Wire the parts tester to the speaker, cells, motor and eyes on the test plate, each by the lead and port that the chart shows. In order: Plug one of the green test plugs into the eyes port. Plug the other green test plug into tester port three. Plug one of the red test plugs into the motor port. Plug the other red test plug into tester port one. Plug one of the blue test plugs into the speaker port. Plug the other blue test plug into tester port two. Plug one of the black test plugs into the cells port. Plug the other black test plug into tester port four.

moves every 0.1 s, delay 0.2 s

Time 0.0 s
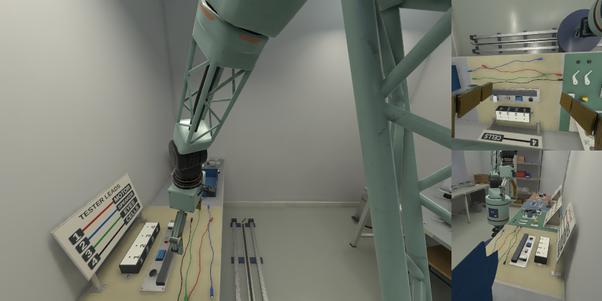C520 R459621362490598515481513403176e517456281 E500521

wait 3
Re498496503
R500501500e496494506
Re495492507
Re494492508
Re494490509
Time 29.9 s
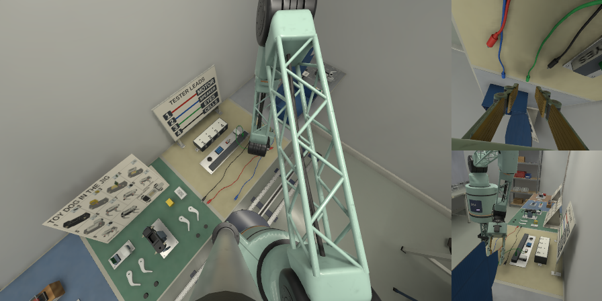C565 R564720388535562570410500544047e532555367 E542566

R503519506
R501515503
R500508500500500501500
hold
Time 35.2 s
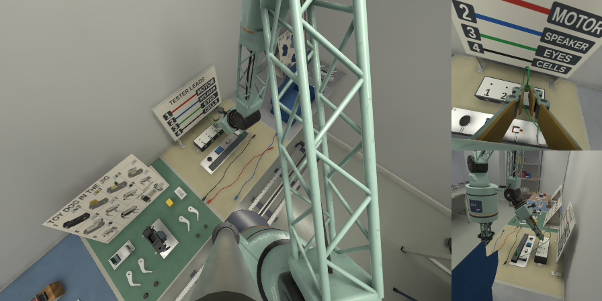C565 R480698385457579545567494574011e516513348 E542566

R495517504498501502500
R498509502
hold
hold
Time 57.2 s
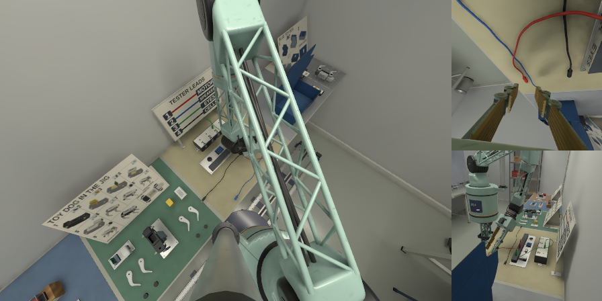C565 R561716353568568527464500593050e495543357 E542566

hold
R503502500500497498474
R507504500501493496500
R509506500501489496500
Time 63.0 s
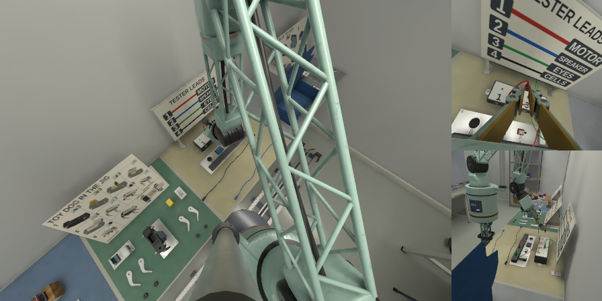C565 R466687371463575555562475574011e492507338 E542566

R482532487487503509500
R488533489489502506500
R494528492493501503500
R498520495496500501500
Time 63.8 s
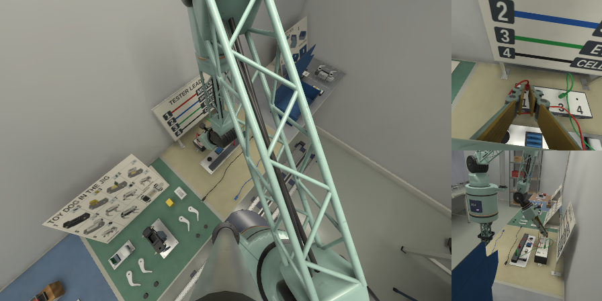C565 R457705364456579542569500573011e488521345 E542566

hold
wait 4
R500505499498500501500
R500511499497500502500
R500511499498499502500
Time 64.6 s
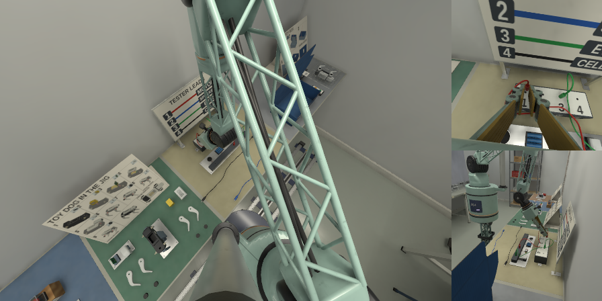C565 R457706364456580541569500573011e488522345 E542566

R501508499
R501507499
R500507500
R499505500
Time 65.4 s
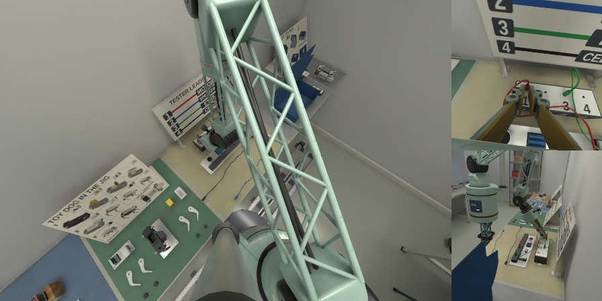C565 R457711364454579540568503573011e489527348 E542566

R500509500
R499509500
R499506500
hold
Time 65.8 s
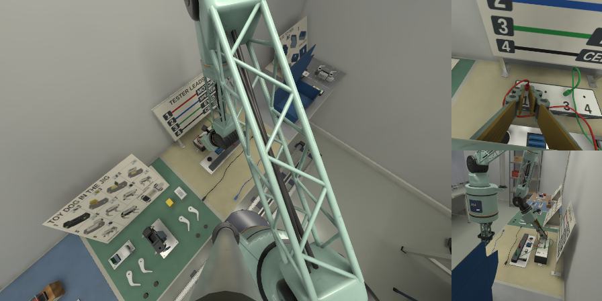C565 R457712364453579540568503573011e489529349 E542566

hold
R499502500
R500499500
hold
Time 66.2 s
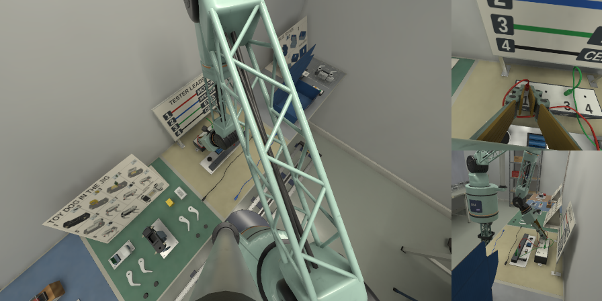C565 R457712364453579540568503573011e489529349 E542566

hold
R500501500
R499502500500500500516
hold
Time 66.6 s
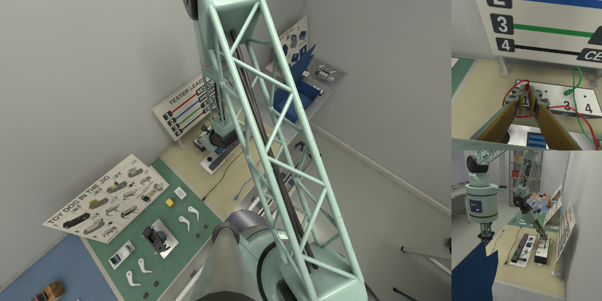C565 R457712364454579540568503573011e489529349 E542566

R500501500
hold
hold
hold
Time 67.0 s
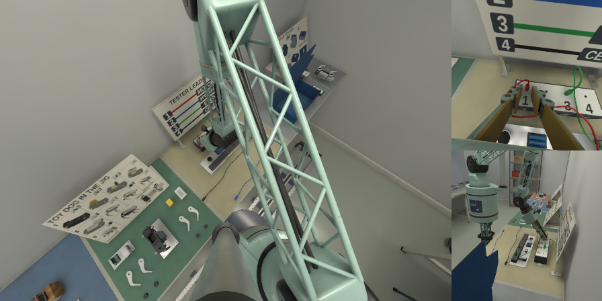C565 R457712364454580539568503573027e489528349 E542566

hold
hold
R507487494
R516472487
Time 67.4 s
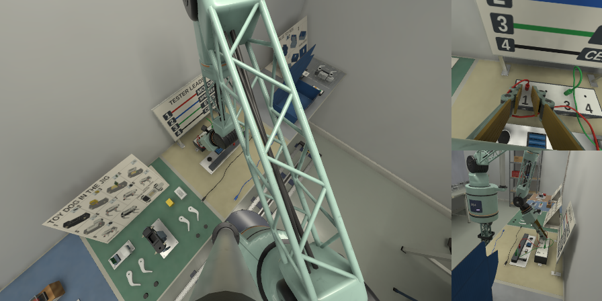C565 R457712364454580539568503573027e489528349 E542566

R523460481
R524457480
R520452485
R516449492
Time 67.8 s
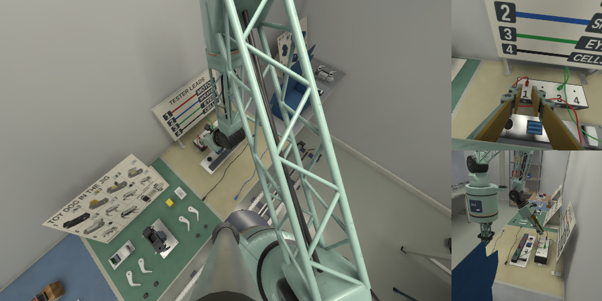C566 R465698357454580540568503573027e497514343 E542566

R515453508503500500500
R517461523507499498500
R527477527510497494500
R536492525512495490500
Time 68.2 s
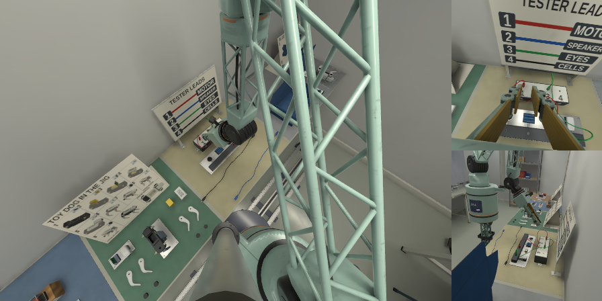C565 R472678359455578543568498573027e507494333 E542566

R539501521513494488500
R538503518512494486500
R537504515512493485500
R536504515511493484500
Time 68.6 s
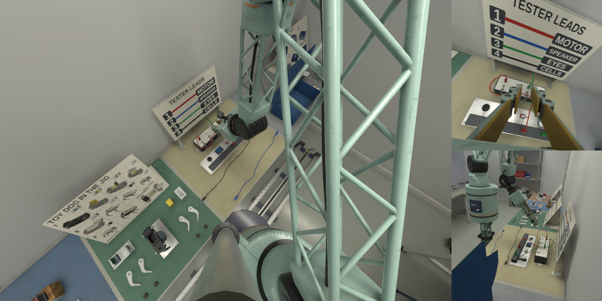C565 R488676368463577552559475577027e517494335 E542566

R537504514510494483500
R536503513510494483500
R536503511509494482500
R536505510508494482500
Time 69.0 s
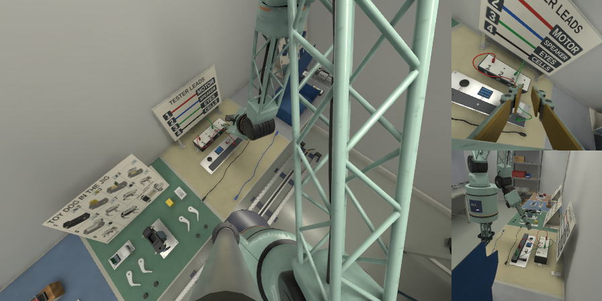C565 R503677374473576560541453578027e523496338 E542566

R535505508507494482500
R536507508506494481500
R535508507506494481500
R534509505505494481500
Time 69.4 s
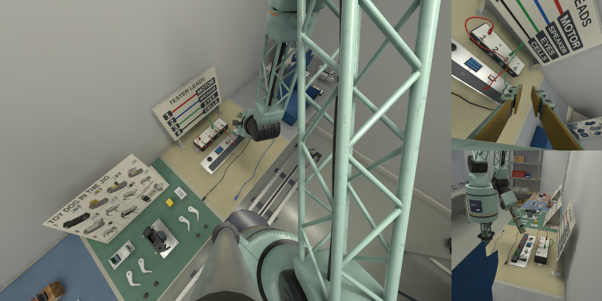C565 R518679377485575565519438576027e529500341 E542566

R534510503503494480500
R532511502502494480500
R531512502502494480500
R531514501501494481500
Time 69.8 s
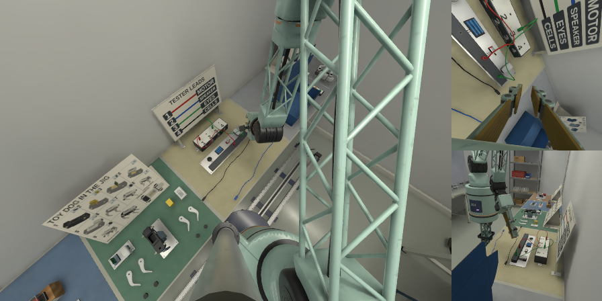C565 R532683379498574567493433574027e533505345 E542566

R530515500500494481500
R530514499499494480500
R529515498498494480500
R528515498498493480522
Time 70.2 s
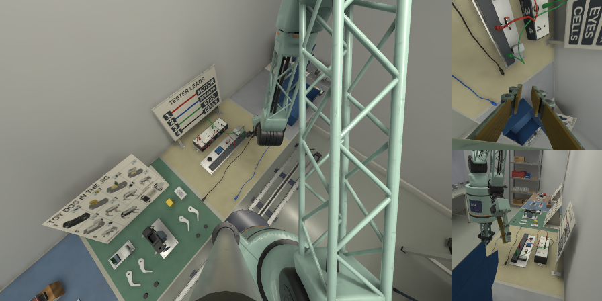C565 R545689379510573568467438572027e536512350 E542566

R528515498497493481500
R528516497497494481500
R528516497496494481500
R527516497496494481500
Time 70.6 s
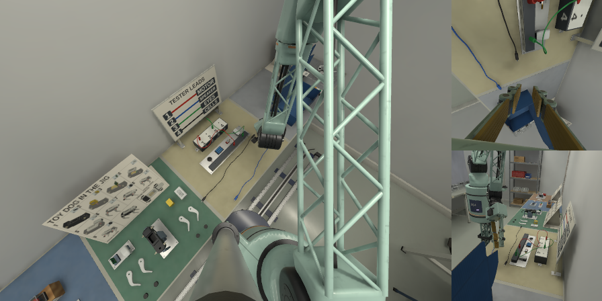C565 R557695378521572566445453569047e538521354 E542566

R526516497495494481500
R525517497495493481500
R524518498494494481500
R524520497494494482500
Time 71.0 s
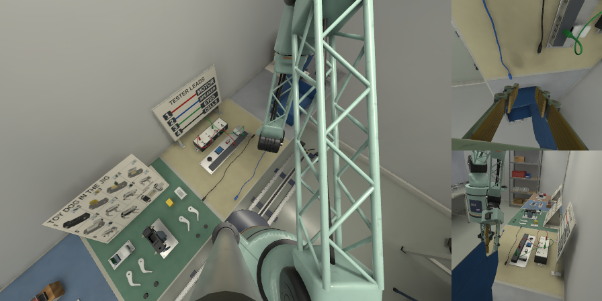C565 R568702377532570564428474564049e541531359 E542566

R522523497494495484500
R522525497495497487500
R516522499496499492500
R510517500498501496500
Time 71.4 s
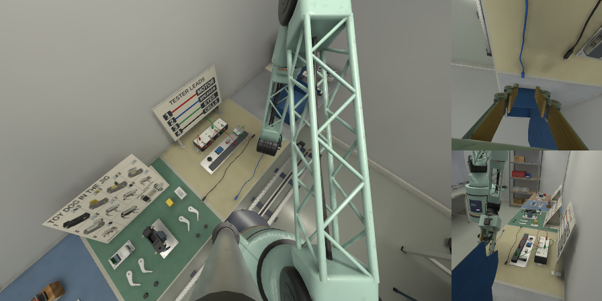C565 R577711376541567562419496559049e543543364 E542566

R504509499
R501504499
hold
hold
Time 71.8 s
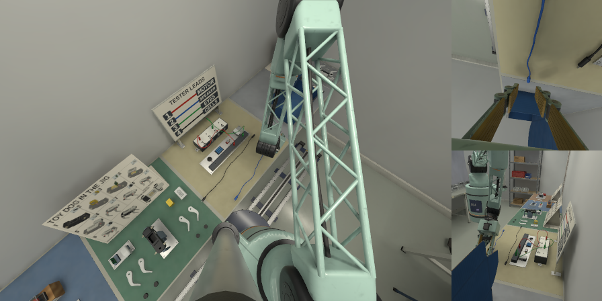C565 R580715375544567560419500559049e544548365 E542566

hold
R504508508500500500478
R508516516
R510523518500499500500
R507524514
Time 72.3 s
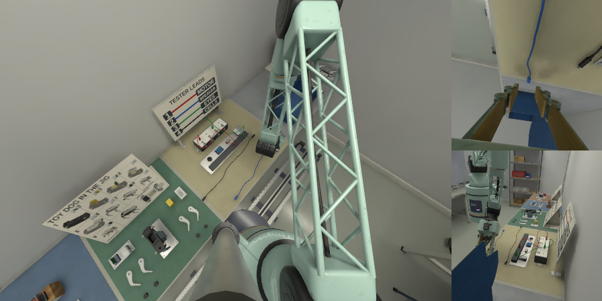C565 R581718378544567560420500559049e545551366 E542566

R505521507500499500500
R502516503
R500508500
hold
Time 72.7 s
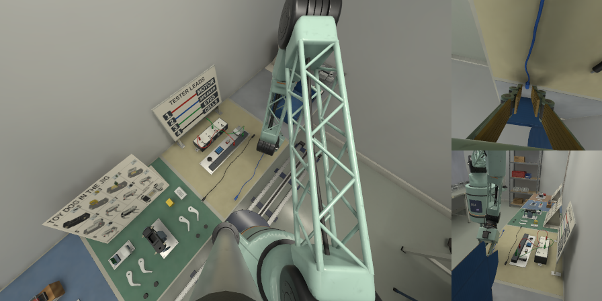C566 R584727383544566560419501559027e549559368 E542566

hold
R500501500499500500473
hold
hold
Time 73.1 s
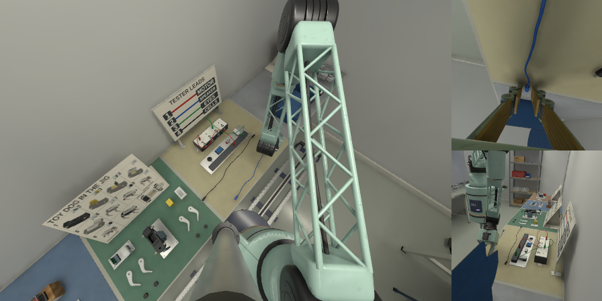C565 R584728383544566561419500558027e549560368 E542566

hold
hold
hold
hold
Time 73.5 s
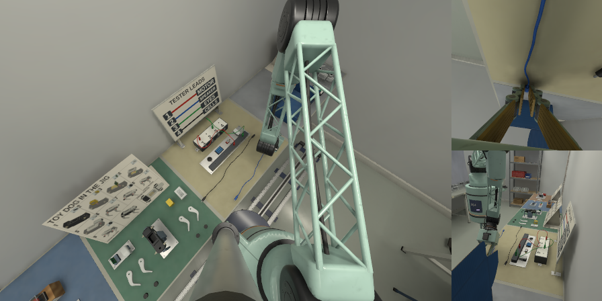C565 R584728383544567560419501558011e548560368 E542566

hold
R498488497
R493474495500500501500
R484463496502500506500
R477462499504501511500
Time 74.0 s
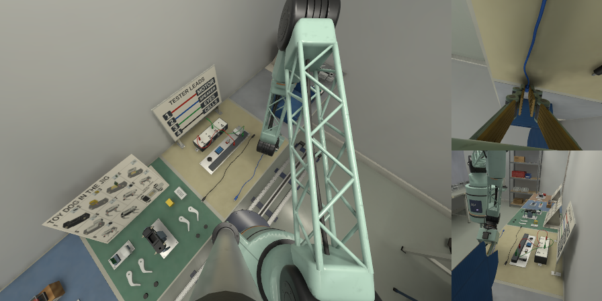C566 R583723382544567561419500558011e547554367 E542566

R474469498505502515500
R474477496505503518500
R474485495504503520500
R474489494503503520500
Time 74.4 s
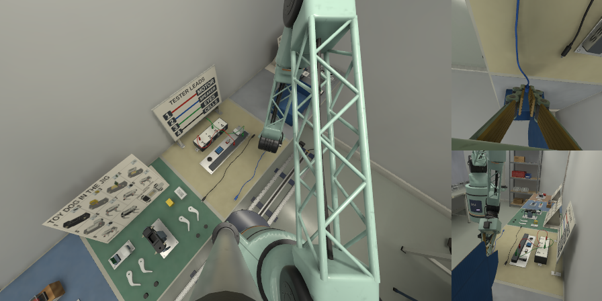C565 R573710380533570564423481561011e546538362 E542566

R473490492502504520500
R472492491501504521500
R471493491500504521500
R471493491499503521500
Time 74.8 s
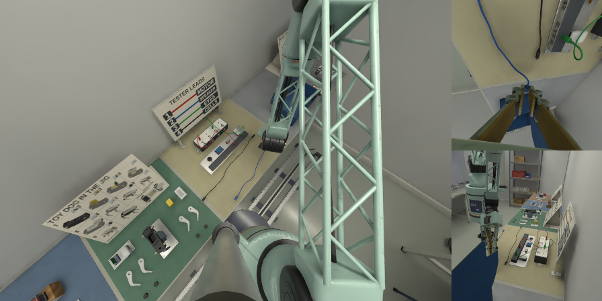C565 R561705377518574565436459565011e547530359 E542566

R471493490498503521500
R471493489498504522500
R470494488497504521500
R469495488496504521500
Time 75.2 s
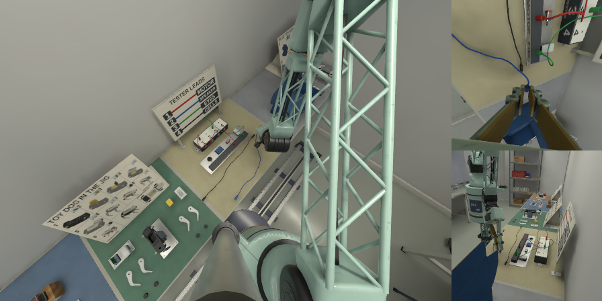C565 R549702373502578563455444570011e550524356 E542566

R469496487495504521500
R469497485494503521500
R469498484493503520500
R468499483491503520500
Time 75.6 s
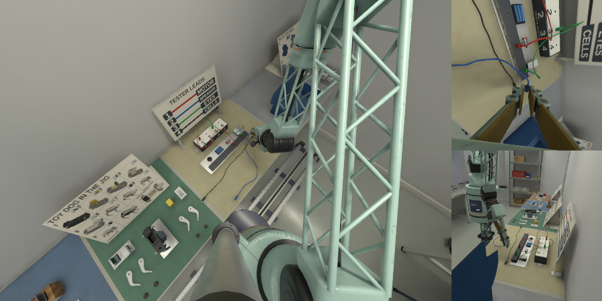C565 R536700367485579559477439576011e551521354 E542566

R467500482490503519500
R467501480490503519500
R466502478489503518500
R466503477487502518500
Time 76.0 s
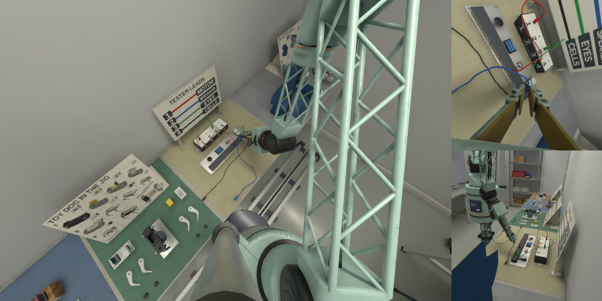C565 R522700360468580551498446584011e551520354 E542566

R466503475486502517500
R465504474485501516500
R464505472485500515500
R463507471484500514500
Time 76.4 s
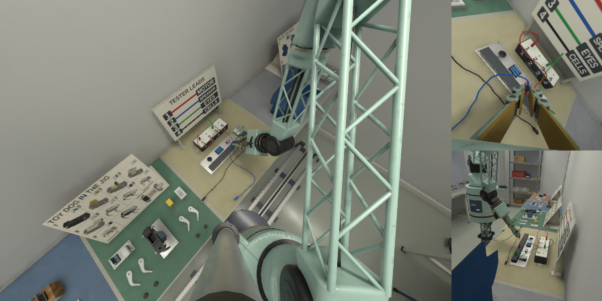C565 R507701350453579539513463592011e549522355 E542566

R463510469483500513500
R463513468482499511500
R468516469485497508500
R475519472489496505500
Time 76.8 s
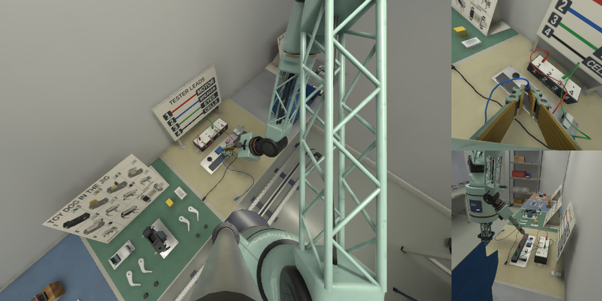C565 R491705337440577521518487597011e543528358 E542566

R483518481493497504500
R490514489495498502500
R496508495
R498503497499499500500
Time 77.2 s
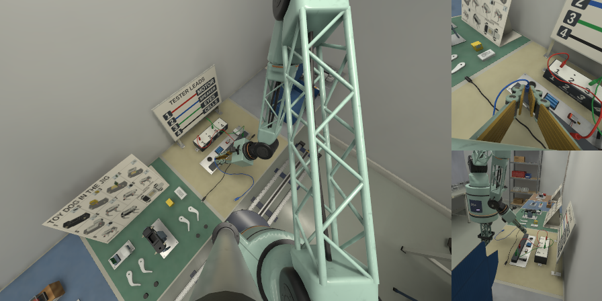C565 R483712328435576510515499599011e537538362 E542566

R500501499
hold
hold
hold
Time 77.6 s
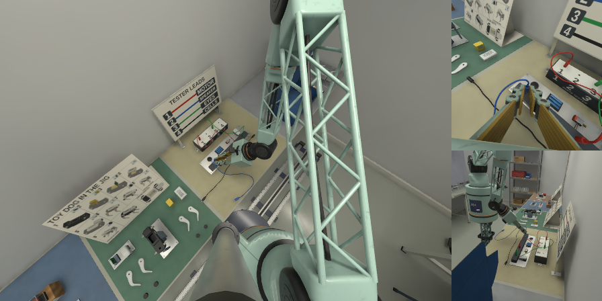C565 R483713328435576509514500599011e537538362 E542566

R499506500499500500500
R499511500498500500500
R500512500
R501508500
R500507500
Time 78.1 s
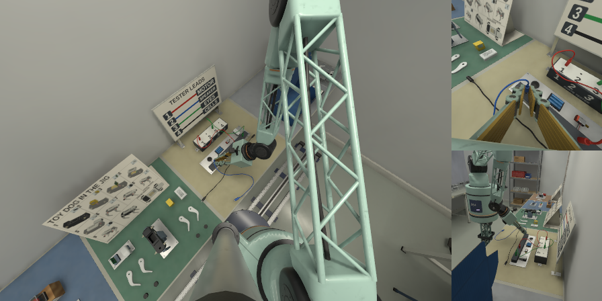C566 R483716328435576507514502599011e537542363 E542566

R500507500
R500505500
hold
hold
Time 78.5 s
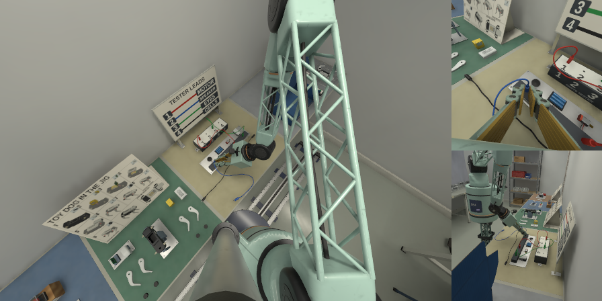C565 R483718328435575508514502599011e537545364 E542566

hold
hold
hold
R500505500
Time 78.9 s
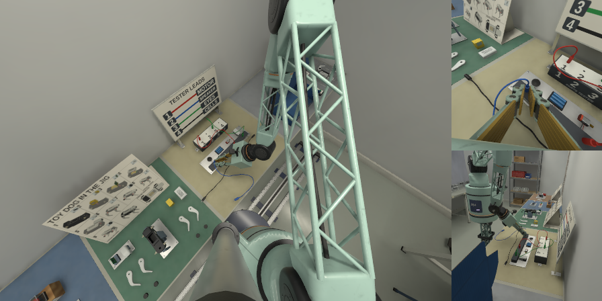C565 R483718328435575508514502599011e537545364 E542566

R500508500
R500509500
R500508500
hold
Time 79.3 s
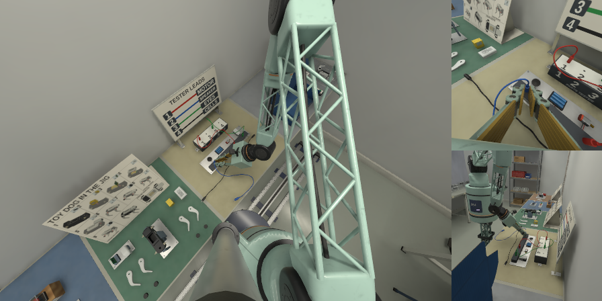C565 R483720328434575508514502599011e538547365 E542566

hold
R499502500
R499499500
hold
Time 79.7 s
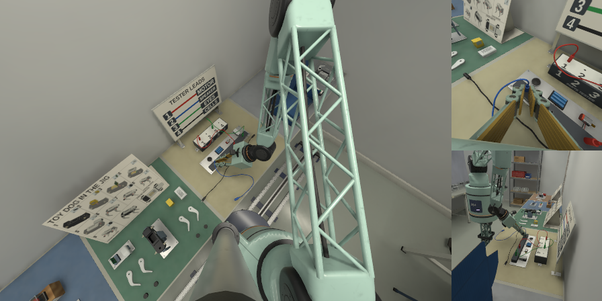C565 R483720328434575508514502599011e538547365 E542566

hold
R499501500
R499502500500500501516
hold
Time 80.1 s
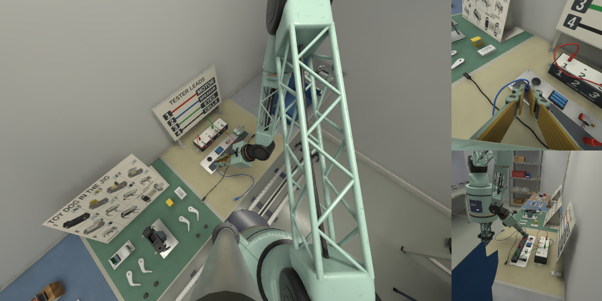C565 R483720328436576508514502599011e537545364 E542566

hold
R500500500
hold
hold
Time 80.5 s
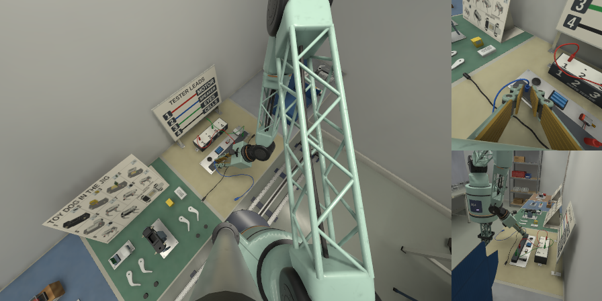C565 R483720328435576508514502599027e537546365 E542566

hold
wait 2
R510488499
R521476497499500500500
R530468494497503501500
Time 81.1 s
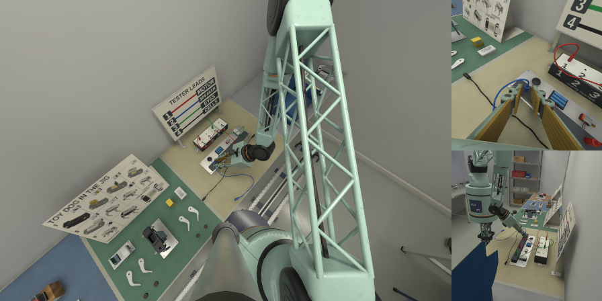C565 R484720328435576508514502599028e539544364 E542566

R529471492495506501500
R523479491491509501500
R515487492488512502500
R510493493485513502500
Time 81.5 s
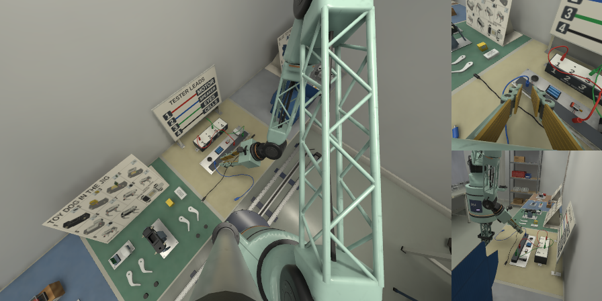C566 R495707325435576509520506598028e555532359 E542566

R509495493485512502500
R509495492486512502500
R508496492486512501500
R508496491485512501500
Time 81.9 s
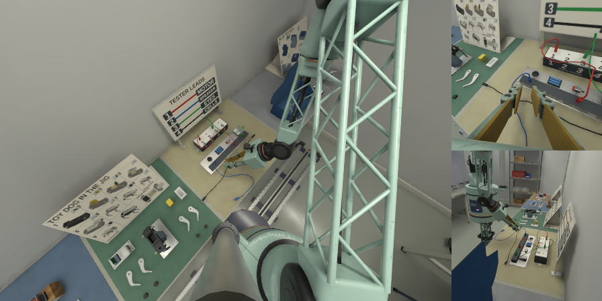C565 R500704322434575506538526589028e561530357 E542566

R508495491485512501500
R508496491485512501500
R508497491486512501500
R509498491486512500500
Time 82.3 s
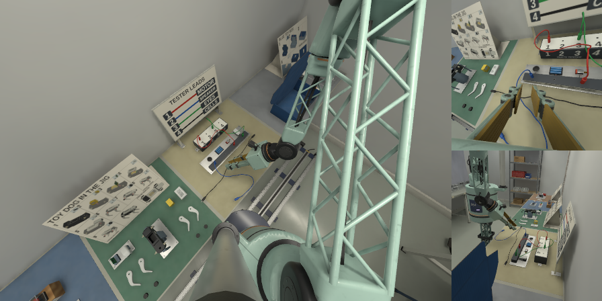C566 R503702318434575503553544573028e567528355 E542566

R509498491485512500500
R508498490485512500500
R508498490486512500500
R508499490486512500500
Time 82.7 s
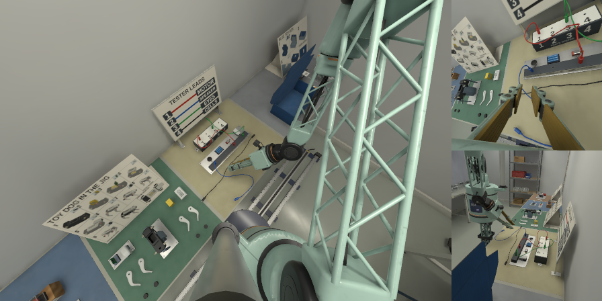C565 R507701314433575499564558551028e572527354 E542566

R509500489485512500500
R509500490485512499500
R509500489485512499500
R508501489485512499500
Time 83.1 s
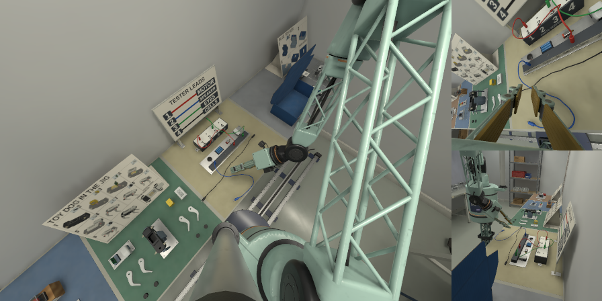C565 R511701310433574496571566524028e578528353 E542566

R509502489485511499500
R508502489485511499500
R508502489485512499500
R508502489486512498500
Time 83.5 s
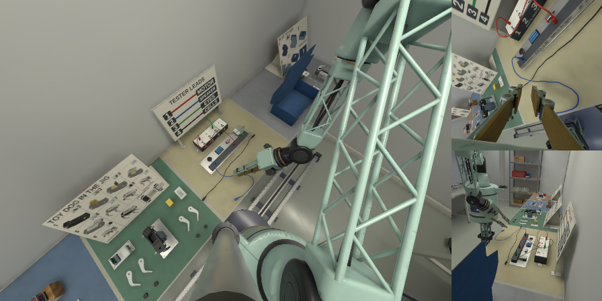C565 R514701305432573493574567497028e584529352 E542566

R508502489486511498500
R507503489485511498500
R508504489485511498500
R508504489485511498500
